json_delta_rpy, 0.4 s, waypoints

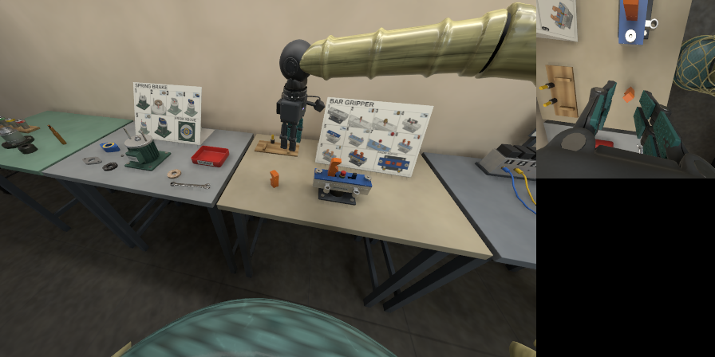R 670 74 223, 10 0 -99, -97 20 -10, 41. Base. Camera 131 20 531, 72 18 -67, 24 -97 0

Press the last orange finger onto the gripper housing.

{"arm": {"position": {"x": -2.0, "y": 47.3, "z": -69.7}, "rotation": {"roll": 0.5, "pitch": 5.1, "yaw": -30.2}}, "base": {"forward": 0.1, "left": 0.1, "turn_left": 0.0}}
